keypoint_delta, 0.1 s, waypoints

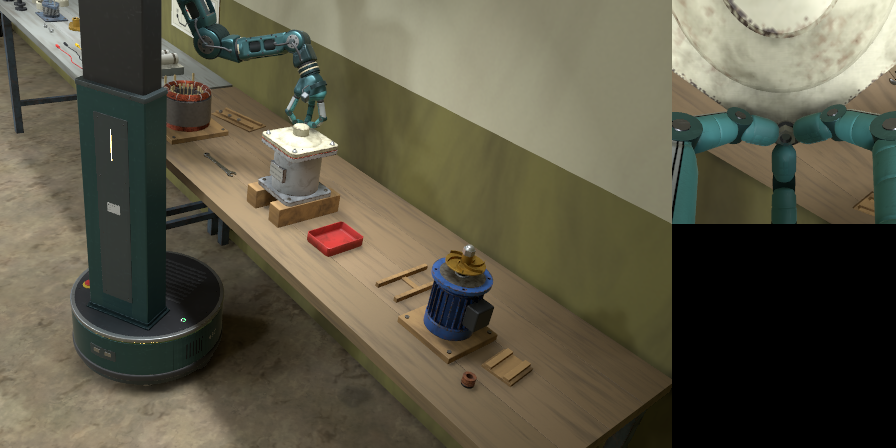R 14 760 1837, -1 100 0, -78 0 63, 13, tips 0 -14 137, 15 8 137, -12 7 137. Base. Camera 986, 7 51 86, 99 -13 0

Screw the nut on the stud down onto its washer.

R501500500488500495514500505t500500499i499499500m504497500 B500500500
